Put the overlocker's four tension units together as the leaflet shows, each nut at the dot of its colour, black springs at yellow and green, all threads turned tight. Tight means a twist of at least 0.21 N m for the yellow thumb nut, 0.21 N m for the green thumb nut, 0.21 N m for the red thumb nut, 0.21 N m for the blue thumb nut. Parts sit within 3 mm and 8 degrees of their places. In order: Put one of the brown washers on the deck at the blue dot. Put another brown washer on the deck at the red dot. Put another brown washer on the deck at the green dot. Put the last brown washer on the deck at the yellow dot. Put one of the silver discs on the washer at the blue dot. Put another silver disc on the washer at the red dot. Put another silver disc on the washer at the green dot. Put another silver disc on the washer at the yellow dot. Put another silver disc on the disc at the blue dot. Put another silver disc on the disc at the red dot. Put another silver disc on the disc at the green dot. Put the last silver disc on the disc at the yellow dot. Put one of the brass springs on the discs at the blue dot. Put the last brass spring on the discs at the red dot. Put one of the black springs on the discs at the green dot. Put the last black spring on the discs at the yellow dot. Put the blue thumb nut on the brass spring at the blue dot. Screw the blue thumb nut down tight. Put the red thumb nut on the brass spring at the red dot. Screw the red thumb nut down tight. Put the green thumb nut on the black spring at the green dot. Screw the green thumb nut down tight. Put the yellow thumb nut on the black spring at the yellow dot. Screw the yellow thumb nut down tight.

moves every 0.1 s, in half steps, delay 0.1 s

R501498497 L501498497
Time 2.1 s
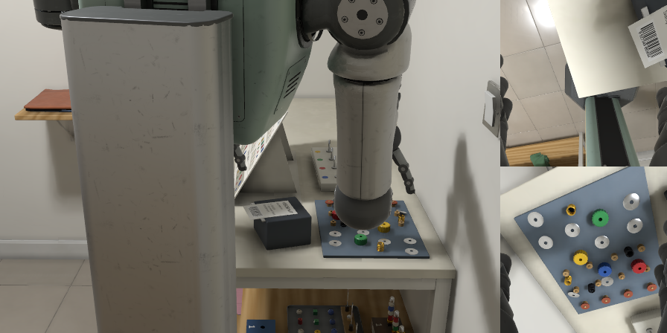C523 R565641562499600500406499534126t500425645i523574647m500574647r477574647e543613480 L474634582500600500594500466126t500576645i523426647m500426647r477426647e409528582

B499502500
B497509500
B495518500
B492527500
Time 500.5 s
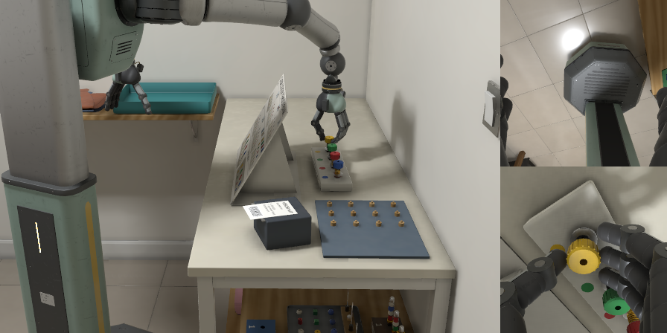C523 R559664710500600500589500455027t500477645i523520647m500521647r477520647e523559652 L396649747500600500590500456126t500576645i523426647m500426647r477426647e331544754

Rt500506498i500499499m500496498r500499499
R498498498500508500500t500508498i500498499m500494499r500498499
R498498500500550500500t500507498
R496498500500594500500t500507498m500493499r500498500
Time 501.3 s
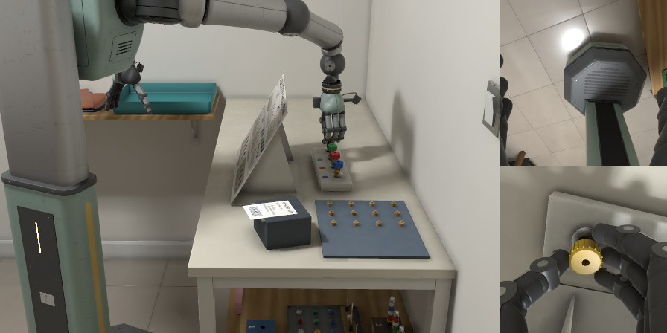C523 R559665710500600500519500402025t500480644i523516645m500522647r477516646e523563652 L396649747500600500590500456126t500576645i523426647m500426647r477426647e331544754

R498498498500616500500
R498498498500616500500
R498496498500616498500
R498496498500618498500m500490498r500499500
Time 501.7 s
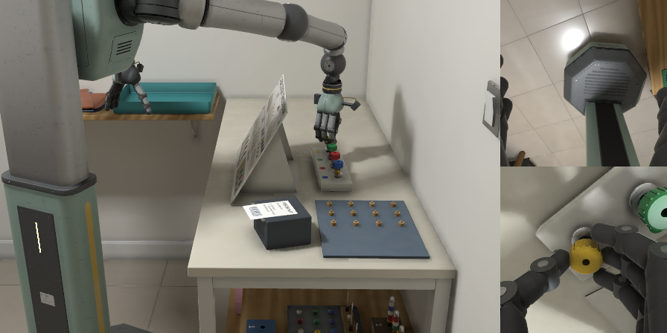C523 R559665710500600500446500416025t500480644i523515645m500522647r477515646e522566652 L396649747500600500590500456126t500576645i523426647m500426647r477426647e331544754

R498496498500618500500
R496498498500620500500
R496496498500618500500
R496496498500618500500
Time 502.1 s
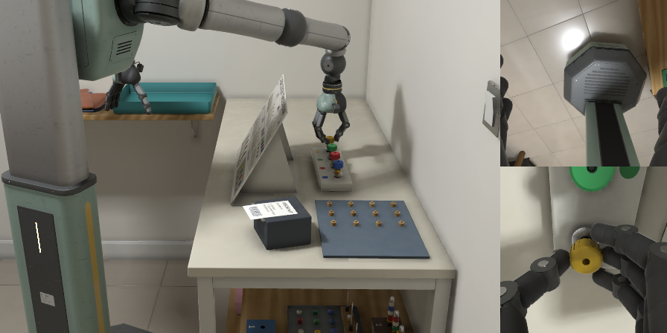C523 R559665710500600499400500499024t500480644i523515645m500522648r477514646e521569652 L396649747500600500590500456126t500576645i523426647m500426647r477426647e331544754

R496496498500618498500
R496496498500618498500
R498496500502616498500
R498496500502618498500
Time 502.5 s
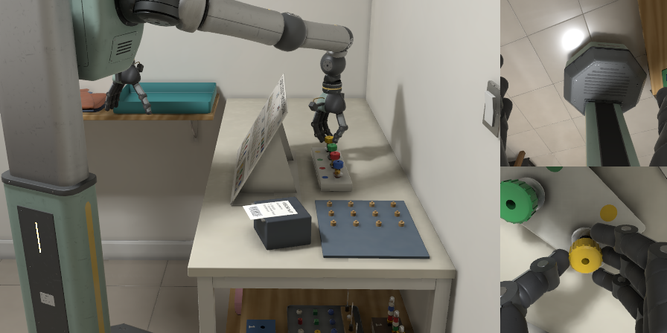C523 R559665709500600499436500577024t500480644i523515645m500522648r477514646e520572651 L396649747500600500590500456126t500576645i523426647m500426647r477426647e331544754

R498496500500616500500
R496496500500618500500
R498496500500618498500
R498496500502618498500t500509498i500499500m500491497
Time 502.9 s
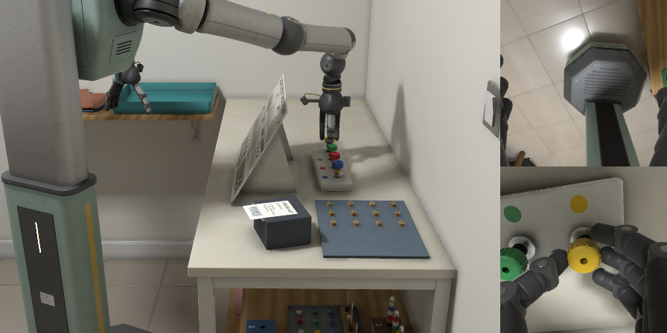C523 R558665709500600499518501598024t500479645i523515645m500521648r477514646e519575651 L396649747500600500590500456126t500576645i523426647m500426647r477426647e331544754

R498496500502618498500
R498496500500618500500
R498496500500616500500
R498496500502614498500
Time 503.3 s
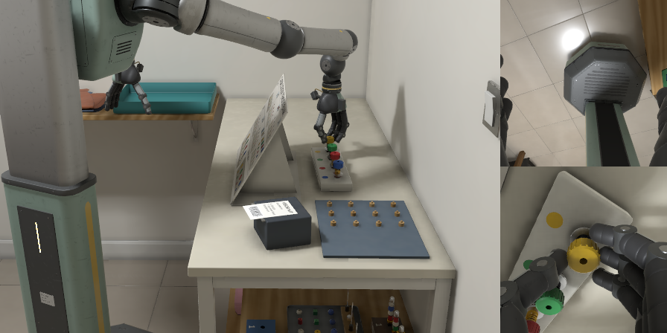C523 R558665710499600499587501550024t500478645i523514645m500520647r477514646e519577651 L396649747500600500590500456126t500576645i523426647m500426647r477426647e331544754

R498496500502592498500t500508498m500492498
R498496500500564500500t500506498m500494498
R500496500500532500500t500502499m500498499
R500496500500504498500t500499500m500500499
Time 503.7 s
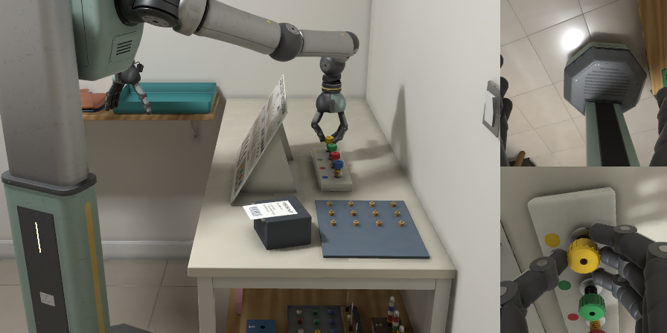C523 R558665710499600499600500492025t500478645i523514645m500521648r477514646e518579651 L396649747500600500590500456126t500576645i523426647m500426647r477426647e331544754

R500496500500476498500i500501500m500501500r500501500
R500496500500450500500t500499500i500502500r500502500
R500496498500420500500m500501500
R498498496500396500500t500498500i500504500m500503500r500504500
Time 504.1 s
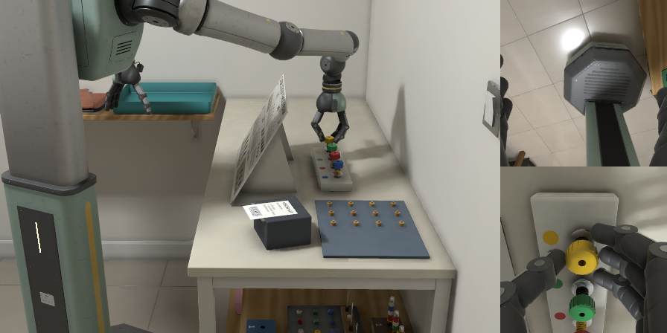C523 R558665710500600499599500517028t500475646i523515645m500522647r477515646e518578652 L396649747500600500590500456126t500576645i523426647m500426647r477426647e331544754

R498498496500386500500t500495499i500509500m500506499r500509500
R498496498500384500500t500494499i500509501r500509501
R496496498500384500500t500495499i500508501m500503500r500508501
R494498498500384500500t500499500m500501500e502482508
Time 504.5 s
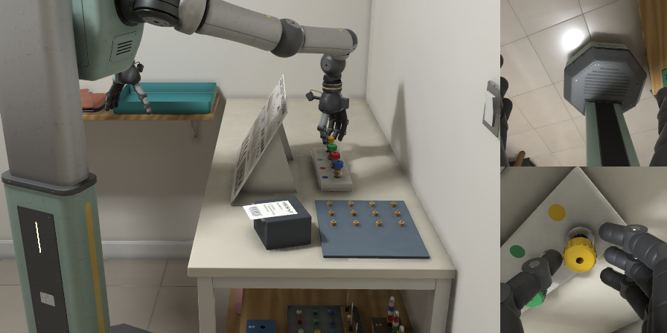C523 R559665710500600500553500585038t500471645i523523646m500527647r477523646e519576652 L396649747500600500590500456126t500576645i523426647m500426647r477426647e331544754

R496498498500384500500t500501500
R496496496500382500500t500502500
R496498496500384500500
R496498496500384500500
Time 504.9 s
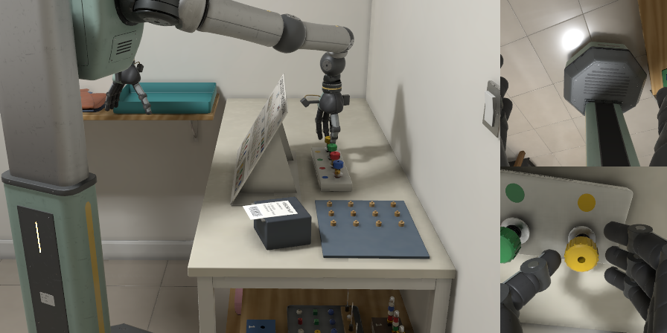C523 R559665710500600500479500598039t500471645i523526646m500527647r477526647e520573651 L396649747500600500590500456126t500576645i523426647m500426647r477426647e331544754

R496498498500384500500
R496496498500382500500
R496496498500384500500
R496496496500384500500
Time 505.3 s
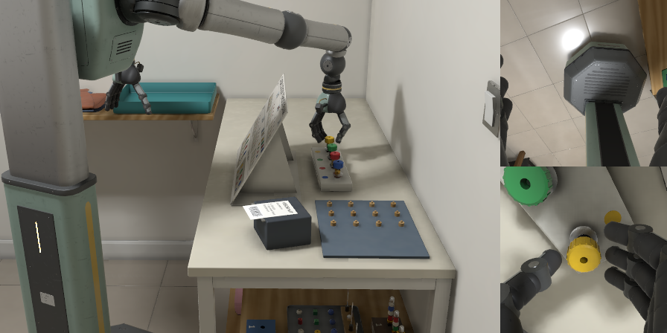C523 R559665710500600500407500537038t500471645i523526646m500527647r477526647e521571651 L396649747500600500590500456126t500576645i523426647m500426647r477426647e331544754

R496498496500382500500
R496498496500384500500
R496496498500384500500
R496498498500382500500
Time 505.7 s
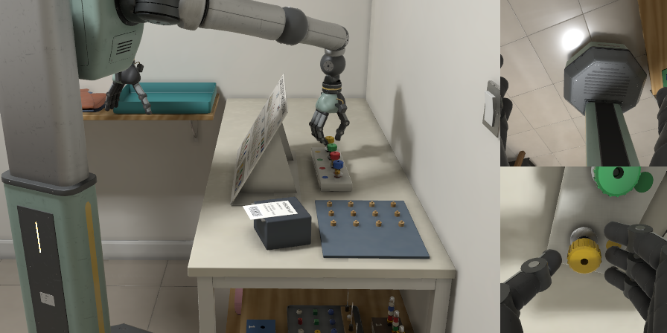C523 R559665710500600500412500452038t500471645i523526646m500527647r477526647e521568651 L396649747500600500590500456126t500576645i523426647m500426647r477426647e331544754

R496498500500384500500
R496498498500382500500
R496496498502386500500
R496496496500384500500t500502500i500499500m500498500r500498500
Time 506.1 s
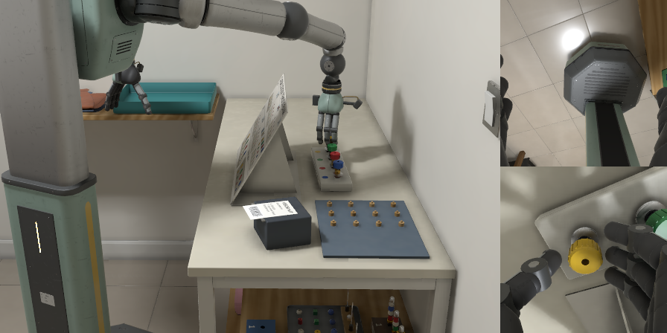C523 R559665710500600500480500402038t500471645i523526646m500527647r477526647e522565652 L396649747500600500590500456126t500576645i523426647m500426647r477426647e331544754

R498496498500382500500m500499500r500499500
R496498498500384500500t500506498i500497499m500497499r500497499
R496498498500384500500t500501500i500500501m500499500r500499500
R496498498500390500500t500503499i500499500m500498500r500498500
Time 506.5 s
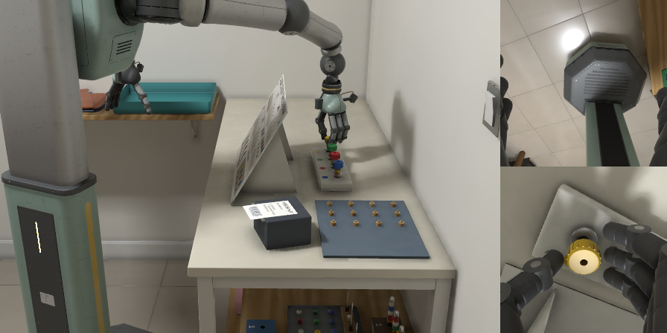C523 R559665710500600499563499422033t500474644i523524646m500525646r477524646e522562652 L396649747500600500590500456126t500576645i523426647m500426647r477426647e331544754

R496498498500432500500t500500501m500500501r500500501
R498496498502472500500t500503501i500496500m500496500r500496500
Rt500504501i500495500m500495500r500495500
Rt500504500m500494500r500495500
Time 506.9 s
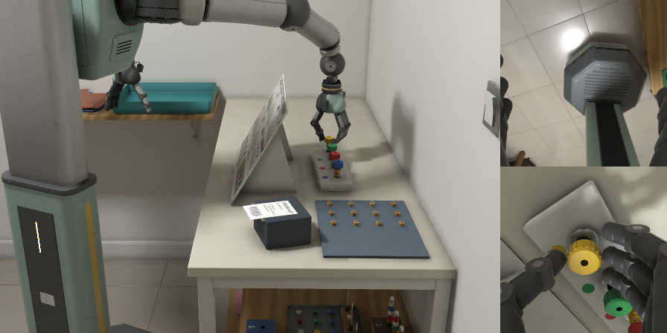C523 R559665710500600500589500455030t500476645i523523646m500523647r477522647e523559653 L396649747500600500590500456126t500576645i523426647m500426647r477426647e331544754

Rt500502500i500499500m500498500r500499500
Rt500503499r500500499
R496498498500508500500t500508497i500498499m500496498r500498499
R496498498500544500500t500514495i500494498m500493497r500494498
